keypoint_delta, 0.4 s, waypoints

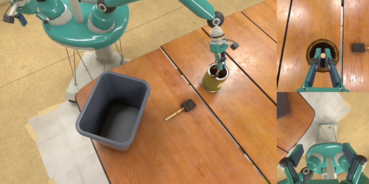R -401 617 638, 0 100 0, -97 0 24, 96. L 413 868 628, 30 82 -49, -85 0 -52, 9. Camera 1796, 0 88 48, 100 0 0

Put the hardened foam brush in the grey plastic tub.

R500500500500500500500500500 L499360500507500505492500496
